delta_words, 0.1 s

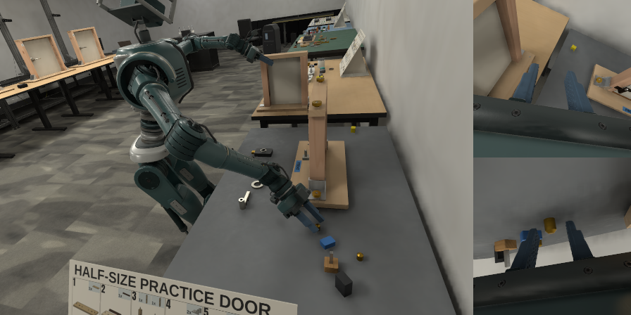R 157 615 653, 60 67 -43, 58 1 82, 40. L 129 278 1450, 82 57 -4, -4 -1 -100, 39. Base. Camera 1378, -7 48 88, 99 14 0

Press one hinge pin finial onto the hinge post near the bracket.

R right 1 down 3 near 1 L right 0 B500500500
